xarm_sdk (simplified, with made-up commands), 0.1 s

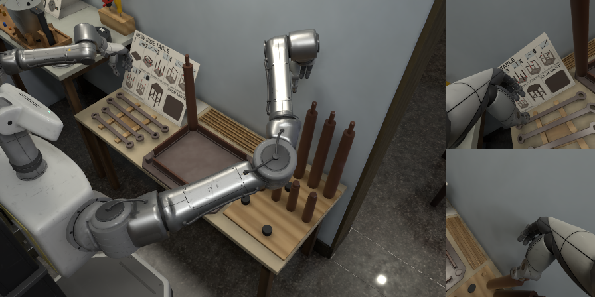R 817 -257 450, 0 0 -100, 95 32 0, 61, tips 12 12 134, 25 90 135, 7 90 135, -11 90 131. L 645 438 271, 0 0 -100, -100 0 0, 36, tips 14 -24 134, 25 -77 135, 6 -76 135, -11 -77 132. Base. Camera -103 -698 1218, 52 42 -74, 63 -78 0
right.set_servo_cartesian([817.1, -257.3, 450.1, 179.7, -0.1, 108.8])
right.set_gripper_position(501)
right.move_thumb(12.4, 12.4, 133.7)
right.move_index(24.9, 89.8, 135.4)
right.move_middle(6.8, 89.6, 135.4)
right.move_ring(-11.2, 90.1, 131.4)
left.set_servo_cartesian([644.9, 438.0, 271.5, 180.0, -0.2, -90.0])
left.set_gripper_position(294)
left.move_thumb(14.3, -24.5, 134.0)
left.move_index(25.2, -76.7, 135.5)
left.move_middle(6.0, -76.5, 135.2)
left.move_ring(-11.4, -77.3, 131.5)
base.move(0.0, 0.0, 0.0)

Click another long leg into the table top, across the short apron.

right.set_servo_cartesian([824.7, -312.0, 447.3, 180.0, 0.0, 107.2])
right.set_gripper_position(502)
right.move_thumb(12.2, 12.7, 133.9)
right.move_index(25.0, 89.2, 135.3)
right.move_middle(6.7, 89.3, 135.4)
right.move_ring(-11.1, 90.3, 131.4)
left.set_servo_cartesian([645.1, 438.1, 271.4, 179.9, -0.1, -90.0])
left.set_gripper_position(292)
left.move_thumb(13.9, -24.6, 133.9)
left.move_index(25.2, -76.3, 135.4)
left.move_ring(-11.4, -76.5, 131.5)
